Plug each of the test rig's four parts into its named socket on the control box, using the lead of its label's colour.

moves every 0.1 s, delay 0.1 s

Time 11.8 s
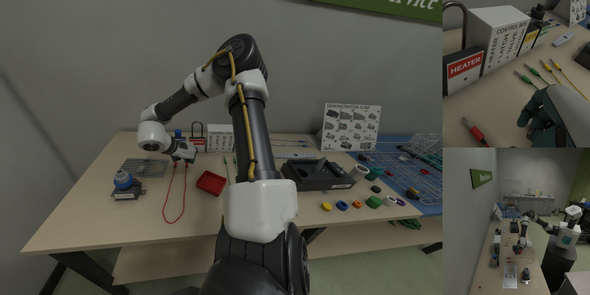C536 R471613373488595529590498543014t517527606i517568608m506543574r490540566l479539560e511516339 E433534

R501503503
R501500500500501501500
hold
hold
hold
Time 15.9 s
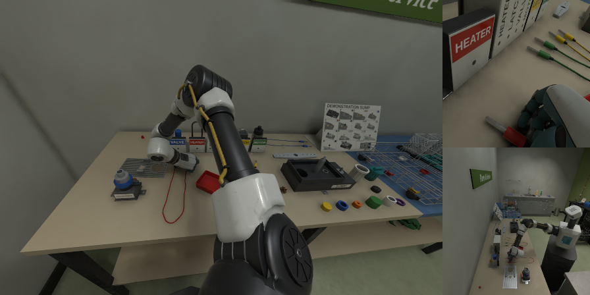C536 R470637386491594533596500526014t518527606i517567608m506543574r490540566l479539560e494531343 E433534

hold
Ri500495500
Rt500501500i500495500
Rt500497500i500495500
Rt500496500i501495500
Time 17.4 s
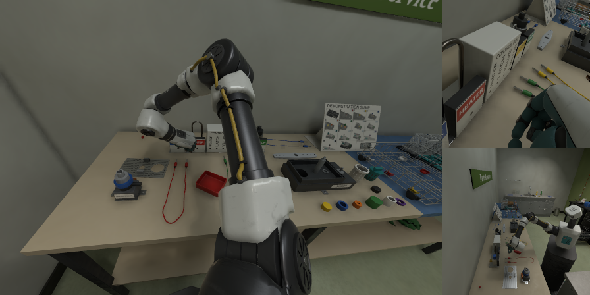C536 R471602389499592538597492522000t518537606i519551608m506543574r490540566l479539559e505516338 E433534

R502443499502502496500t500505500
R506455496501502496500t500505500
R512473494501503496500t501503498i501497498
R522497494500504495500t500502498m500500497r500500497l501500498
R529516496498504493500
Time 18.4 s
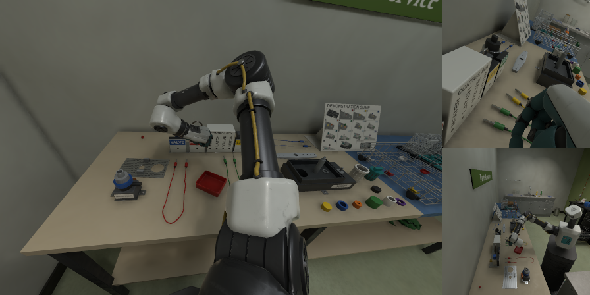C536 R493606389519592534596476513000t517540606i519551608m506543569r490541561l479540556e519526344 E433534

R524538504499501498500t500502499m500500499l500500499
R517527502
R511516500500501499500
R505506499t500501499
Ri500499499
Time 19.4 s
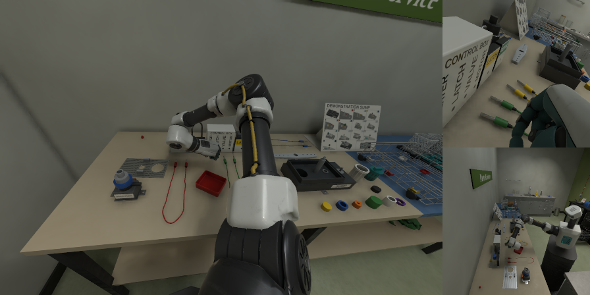C536 R500619390521592532596474512000t517539606i519552607m506543568r490541561l479540555e522534347 E433534

R486486493497496503500t500489501i498515500m500500505r500501503
R476486490495494505500t500490502m500500505r500500502l500500502
R465489486493491508500t500494501m500500502r500500502l500500502
R457493484491489511500t500498499m500500502
R456496482491488512500r500499501
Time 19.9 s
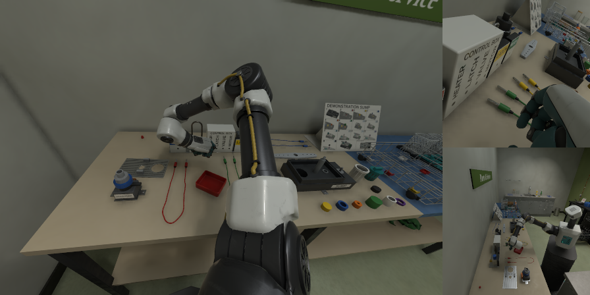C536 R486614385507597524596486526012t517528607i517566607m506543574r490541564l478540558e517526344 E433534

R462497483493489510500t500500499r500499501l500499501
R473497486495492508500
R484497490496495505500r500499501
R493498495l501500501
hold
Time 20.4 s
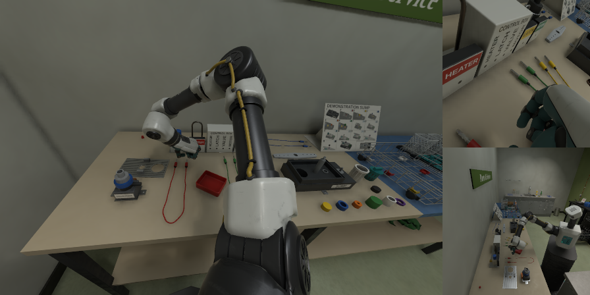C536 R473614379494599516593499538012t517528606i517567607m506543575r490540566l478539559e513521342 E433534

R500498499500500501500
hold
hold
hold
hold
R500504501500498500500
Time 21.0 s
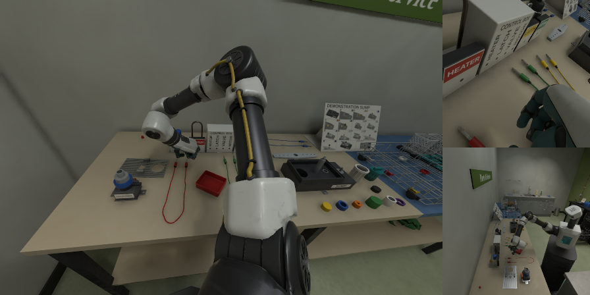C536 R472614379493599516593500538012t517528606i517567607m506543575r490540566l479539560e513521342 E433534

R499511504500496500500
R497521509501492500500
R495529512501490500500
R495533511501490500500
R496532509500492500500
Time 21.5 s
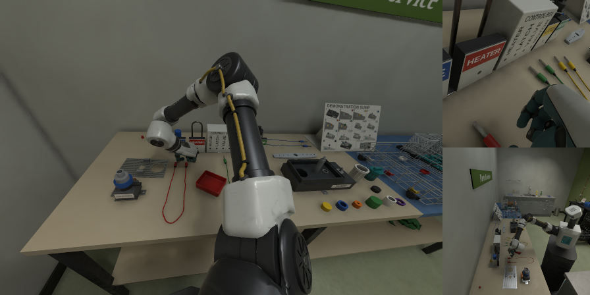C536 R470624383492599515587500548012t517528606i517567607m506543575r490540566l479539560e508524343 E433534

R498526505
R499520502
R500511500
R501505499
R501500498
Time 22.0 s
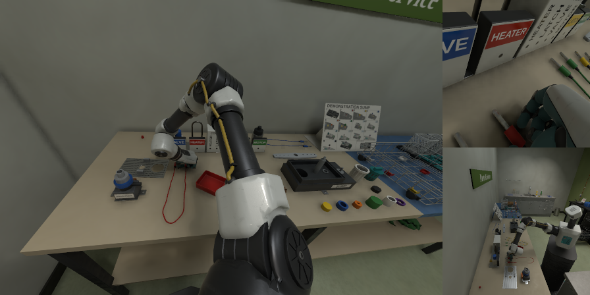C536 R469636386491599515585500553012t517528606i517567607m506543575r490540566l479539560e500530344 E433534

R501499498
hold
hold
Rt500505500i500495500
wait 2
Ri500495500
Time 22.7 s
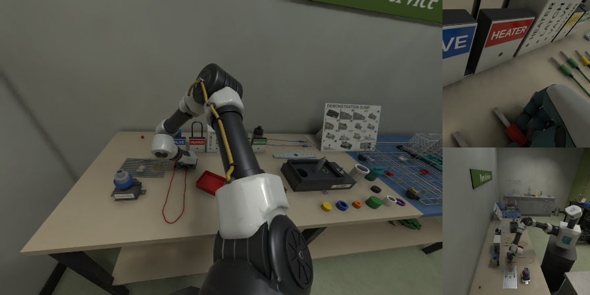C536 R469637385491599514585500553006t517532606i518563608m506543575r490540566l479539560e500530344 E433534

hold
Rt501501498i501496498m500501499
Rt502512493i503488492m500500497r500501498l500500498
Rt503521487i504481486r500500497
Rt503523486i504480486m500500497l501500497
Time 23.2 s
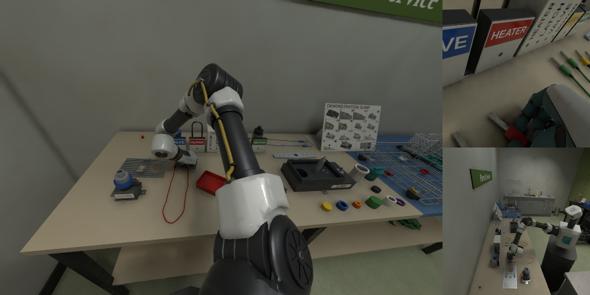C536 R469636385491599514585500553001t517535604i520558606m506543572r490540564l479539558e500530344 E433534

Ri503479487m500500497r500500497
Rt504523487i504478486m500500497r500500497l501500497
Rm500500497
Rm500500497r500500497l500500498
Rt504522485i505478483m500500497r500500497l500500498
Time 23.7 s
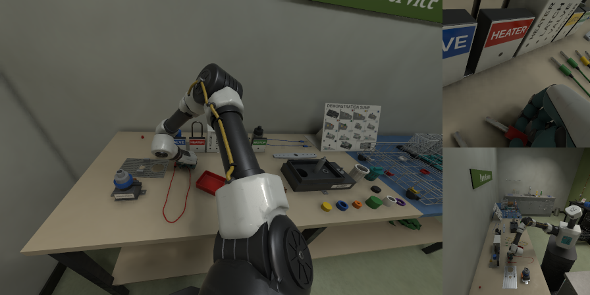C536 R469637385491599514585500553000t517536605i519558607m506543568r491540561l479539555e500530344 E433534

hold
Rm500500497r499501498l500501498
R501495499
R501489498501500500500
R501479496501502499500t505522485m500501498r500501499l500501499
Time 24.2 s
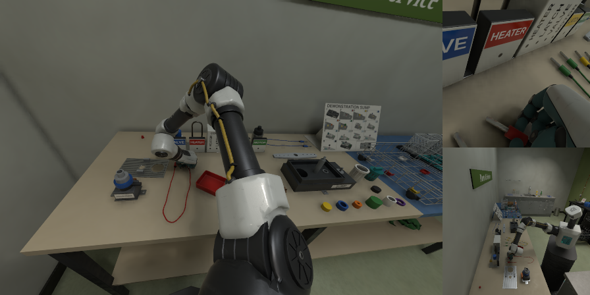C536 R470636386491599515585500553000t517536605i519558607m506543564r490540558l479540553e500530344 E433534

R503467493501504498500
R505457488500506497500
R508451481500507497500m500501500r500501499l500501499
R509451474499508497500
R511453468498509497500
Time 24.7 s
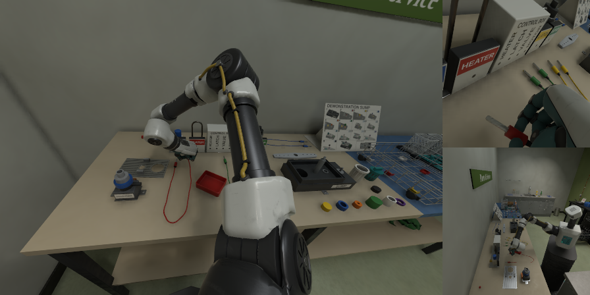C536 R472614378497599516590496544000t517536605i519558607m506545563r490542556l478542551e511520341 E433534

R508461469498509497500
R502472474499508499500
R491486485499507501500
R479500498500506504500
R477511511501505506500
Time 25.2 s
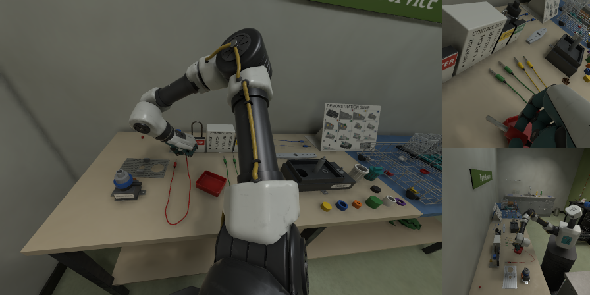C536 R470603369498599514595497531000t517536605i519558607m506545563r490542556l478542551e509513337 E433534

R484518519501505505500
R500521524501506504500
R519522527501508502500
R532520527501508500500
R535518524501507499500
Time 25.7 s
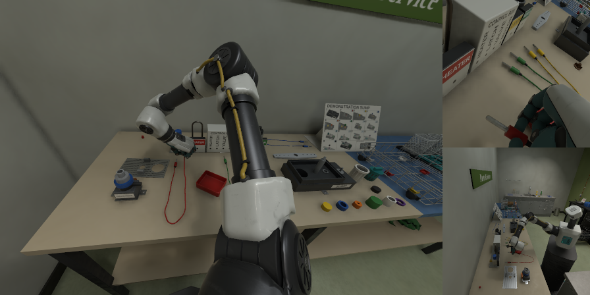C536 R471613380495599516598502521000t518536605i519558607m506545563r490542556l478542551e507520340 E433534

R529514518501506498500
R520509511500505498500
R512503505
R505500501
R502498499501500500500
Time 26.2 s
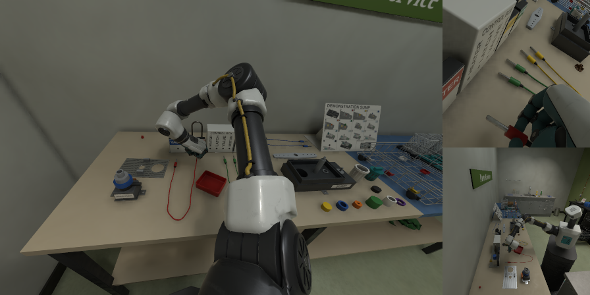C536 R482619387498599516599500513000t518536605i519558607m506545563r490542556l478542551e516529345 E433534

R501498499
hold
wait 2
R500502502
R499507507500498500500
R498514514500497500500t504522486i505478482r500501500
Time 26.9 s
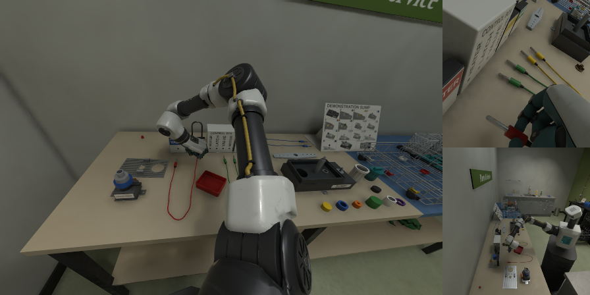C536 R482620389498599517599499513000t518536605i519558607m506545563r490542556l478542551e514529346 E433534

R497519518500496501500
R497519520500496501500
R497516519501497501500
R498509515501498500500
R499503511
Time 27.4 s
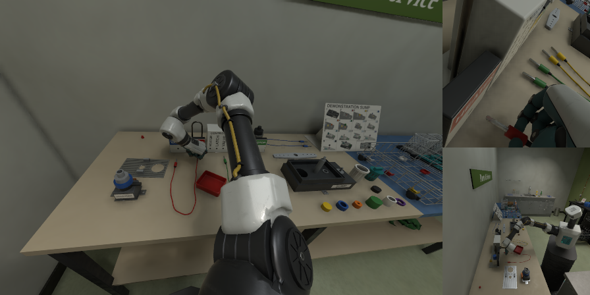C536 R481630398497599517598500519000t518536605i519558607m506545563r490543556l478542551e506535347 E433534

R499499508
R500498507
R500498505
R500498503
hold
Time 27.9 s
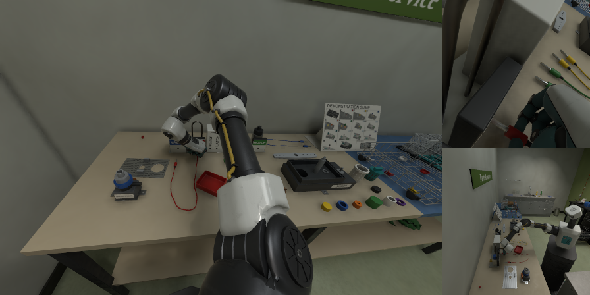C536 R480631403497599517598500520000t518536605i519558607m506545563r490543556l478542551e504536347 E433534

hold
R501498499
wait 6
R501498502
R500498506
R500498509
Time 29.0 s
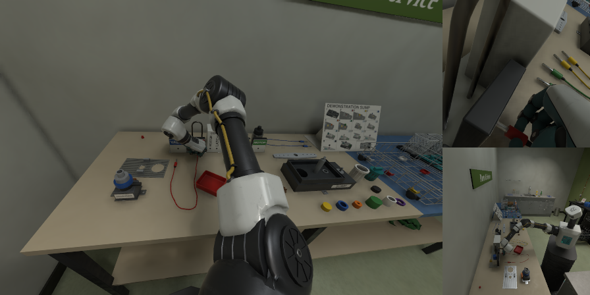C536 R480631404497599517598500520000t517536605i519558607m506545563r490543556l478542551e503537347 E433534

R499498512
R499498514t506521487
R499498514
R499499515t505522485i505478483
R499499514
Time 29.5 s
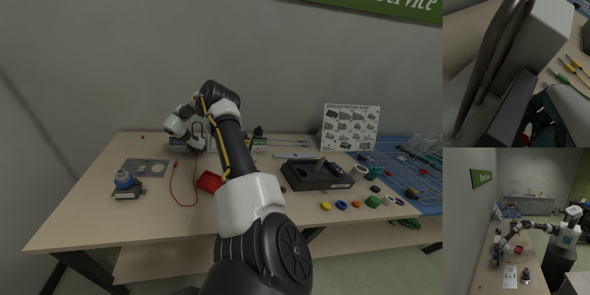C536 R479631410497599517598500519000t517536605i519557607m506545563r490543556l478542551e500539348 E433534

hold
hold
R501499502
R502499497
R502499496
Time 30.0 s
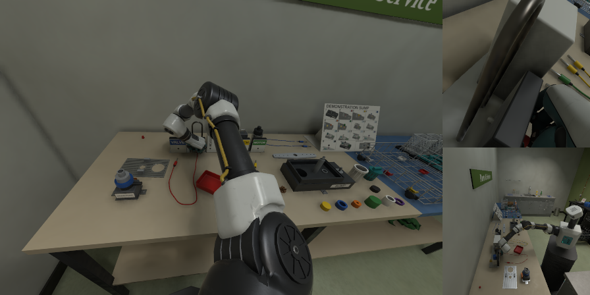C536 R479631410497598517598500519000t516536604i519558607m506545563r490543556l478542551e500539348 E433534

hold
hold
R501497498500500500500
hold
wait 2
Rt503520489i504481487
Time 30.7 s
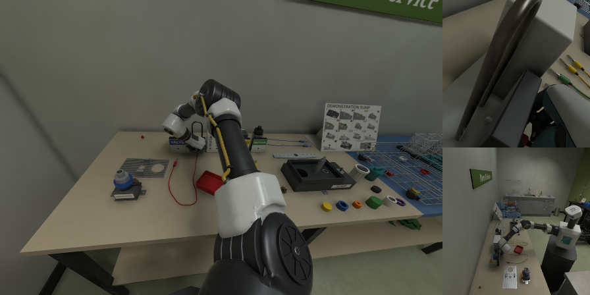C536 R479630409497598517598500519000t517536605i519558607m506545563r490543556l478542551e501538347 E433534

Rt501509496i502491496
Rt500499500i500501500
Rt500497500i499502500
Rt500495499i499504499
Rt500492501i499507499m500499504r500499502l501498502
Rt500492503i499507500m500499506r500498506l500499503
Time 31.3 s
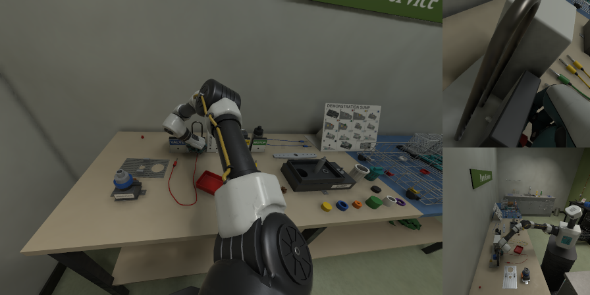C536 R479630409497598517598500519008t517530605i518562607m506545563r490543556l478542551e501538347 E433534

R500498498t500497501i499504500r500499505l501498506
Ri499501501m500500506r500499503l500499503
Rm500500505r500500502
Rt500501500m500500505r500500502l500500502
R501493498r500500502
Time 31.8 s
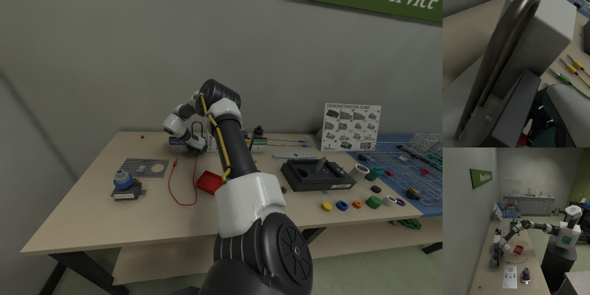C536 R479631409497598517598500519013t517527606i517566608m506544573r490541562l478540556e501538347 E433534

R502488496499500500500r500500502
R500478491499501500500r500500502l500500502
R498469486499501499500
R492460480499501500500r500500502
R486457474r500499501l501499501
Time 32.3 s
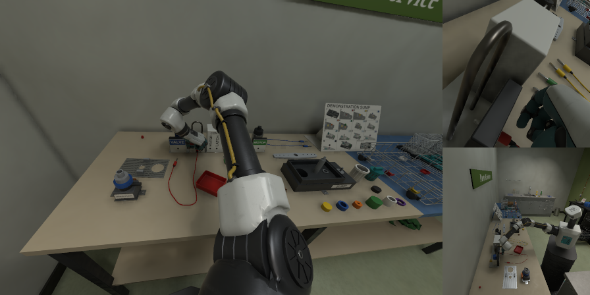C536 R479621405498599516598500519013t517528606i517566608m506544574r490541565l478540559e504534346 E433534

R481458468500500501500
R478462465500499502500
R477467466500499502500
R479473469500499502500
R485481476500498502500
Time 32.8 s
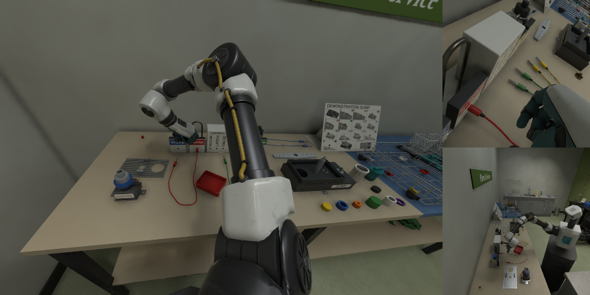C536 R467601388494599516598503520013t517528606i517566608m506544574r490540566l479539560e505518339 E433534

R491487484
R496493492
hold
R500498499
hold
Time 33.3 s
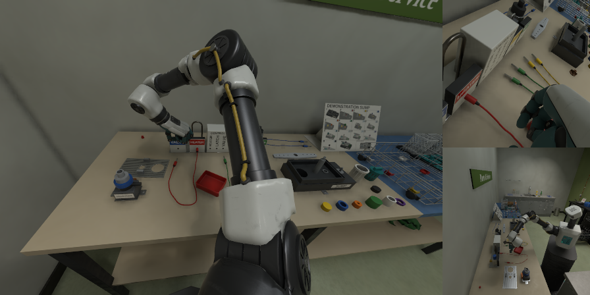C536 R464598384493598516598504521013t517528606i517566608m506544574r490540566l479539560e505515337 E433534

R500498498501500500500
hold
R500500499
R500506499e500510503
R500516499e500519504
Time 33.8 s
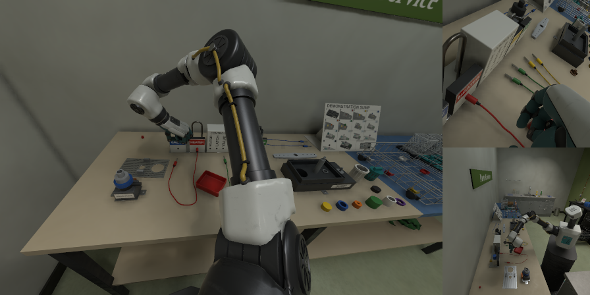C536 R464598384493598517598504521013t517528606i517566608m506544574r490540566l479539560e505515337 E433534

R500524499e500526505
R500526499e500527506
R501524498e501527506
R501519498500500500500e503525505
R501515498e505524504
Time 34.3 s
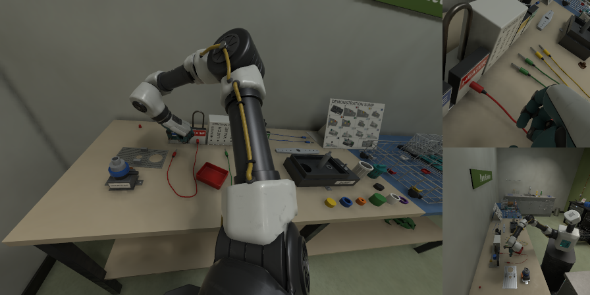C537 R470599381493598516598503520013t517528606i517566608m506544574r490540566l479539560e511515337 E433534

R501510498e507522504
R502502499500500501500
hold
hold
hold
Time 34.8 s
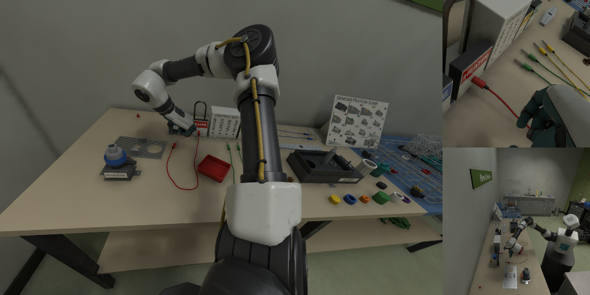C538 R474595380492598516598504520013t517528606i517566608m506544574r490540566l479539560e518514336 E433534

hold
R496499496500500499500
R493498494501500498500
R489496491501500498500
R486496489501499498500
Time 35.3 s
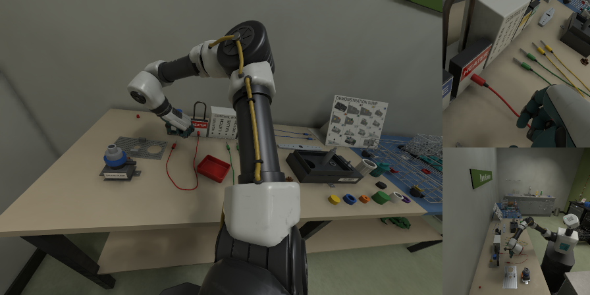C538 R472595378494598517598502520012t517528606i517566608m506544574r490540566l479539560e513512334 E433534

R487496488500499498500
R490497490
R495497494500500499500
hold
hold
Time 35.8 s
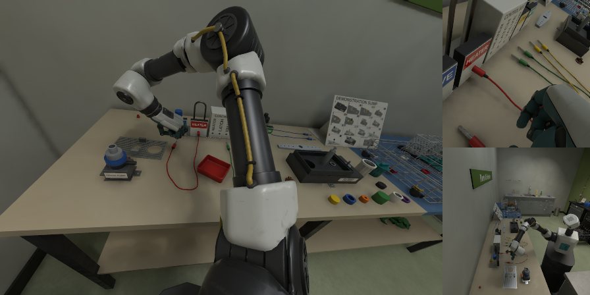C538 R467594375497598517598499521012t517528606i517566608m506544574r490540566l479539560e507510332 E433534

hold
R501499499
R501499500
hold
hold
hold
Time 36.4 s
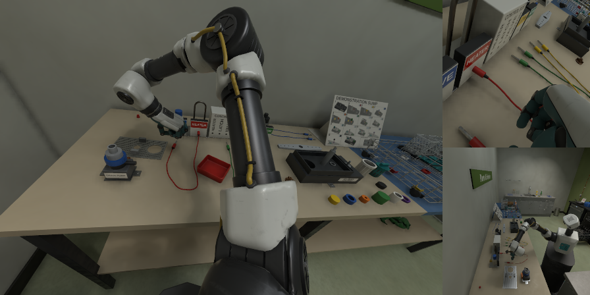C538 R467594375497598517598499521012t517528606i517566608m506544574r490540566l479539560e507510332 E433534

R500504501500503500500
R499511504500507500500
R497521508500513500500
R496528511500517501500
R497533511501516501500
R499532509501512500500
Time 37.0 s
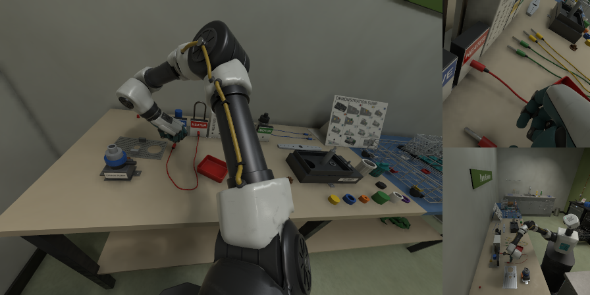C538 R466605379500599517600500502012t517528606i517566608m506544574r490540566l479539560e498520335 E433534

R500526504500506500500
R500519501500502501500
R501510499
R501505499
hold
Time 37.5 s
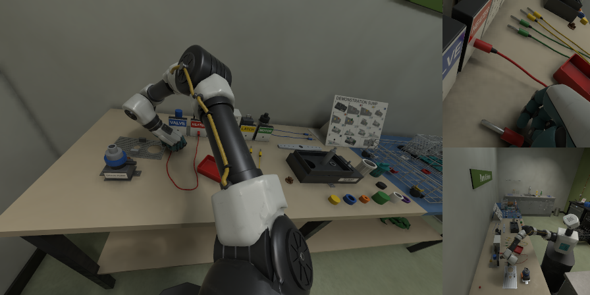C538 R466616381501598517600500494012t517528606i517566608m506544574r490540566l479539560e494526337 E433534

hold
hold
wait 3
R500497498
hold
hold
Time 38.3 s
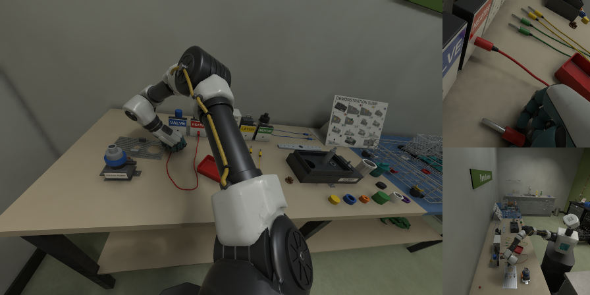C538 R466616381501598517600500494012t517528606i517566608m506544574r490540566l479539560e494526337 E433534

hold
Rt501505500i501495500
hold
Rt500504500i500495500
Rt500502500i501495500
Ri501495500
Rt500498500i501495500
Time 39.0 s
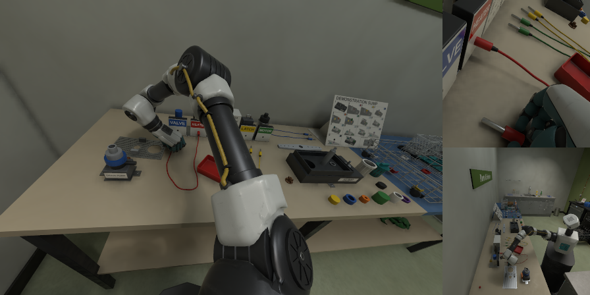C538 R466616381501598517600500494004t518533607i518560608m506544574r490540566l479539560e494526337 E433534

Rt500502498i500496498
Rt501513493i502488492m500500498r500501498l500500498
Rt503523486i504481485m500500497r500500497l500500497
Rt503524485i505479484m500500497l501500497
R501498499t503524485i505477483m500500497r500500497l501500497
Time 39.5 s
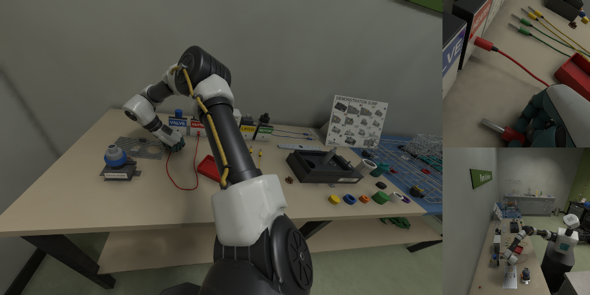C538 R466616381501598517600500494001t518534605i519557607m507544572r491540564l479539558e494526337 E433534

Rt503525485m500500497r500500497
Ri506476482m500500497l500500497
Rt503524483m500500497r499500497
hold
Rt503524483i506476481m500500497r500501497l500501498
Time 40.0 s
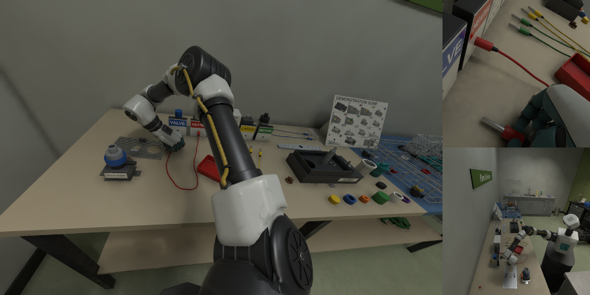C538 R466616381501598517600500494000t518535606i518557608m507544567r490540560l479539554e494526337 E433534

hold
hold
R500495498m500501497r499501499l500501499
R500488498
R499477497500499501500
R497464496499498503500r500501499l500501499
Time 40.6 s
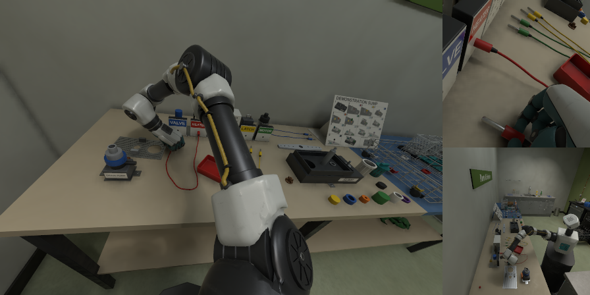C538 R466615381501598517600500494000t518535606i518557608m507545563r490541557l478541552e495525337 E433534

R494453493498496505500
R491446491497494508500
R489441489497492510500
R488440487497490511500
R488440487498489513500
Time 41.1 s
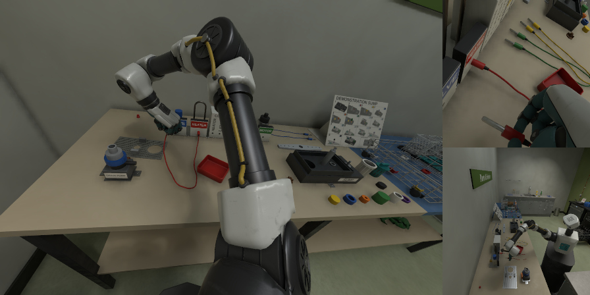C538 R460588377486598513599513504001t518535606i518557608m507545563r490542556l478542551e507510331 E433534

R488441489498489514500
R489442494499489515500
R489444502501489515500
R490448509503489514500
R492454515505490511500
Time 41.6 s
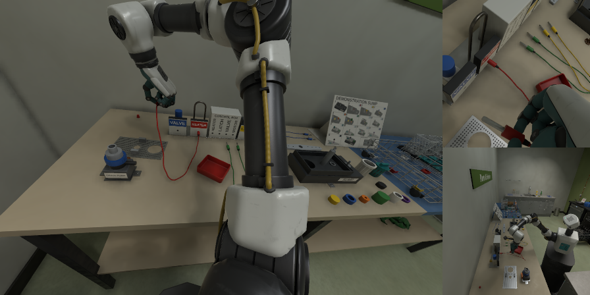C538 R453559375460591506590538523001t518535606i518557608m507545563r490542556l478542551e518501325 E433534

R495465515505493508500
R497476512504495505500
R498486507503497503500
R499493502
hold
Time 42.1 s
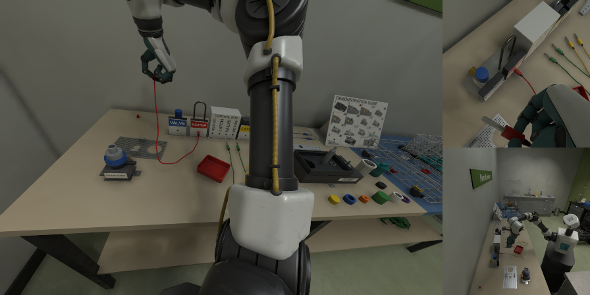C538 R450545382450586507582545535001t518535606i518557608m507545563r490542556l478542551e519499324 E433534

R501498498
hold
hold
hold
B498502492
